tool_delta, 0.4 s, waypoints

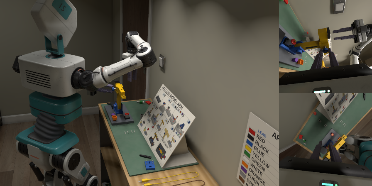R -28 632 1648, 0 100 0, -68 0 -73, 32. L -157 701 1643, 92 0 -40, 0 -100 0, 25. Base. Camera 1706, 1 40 91, 100 -3 0

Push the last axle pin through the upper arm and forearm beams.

R500499500 L508500509500501500489 B500500500
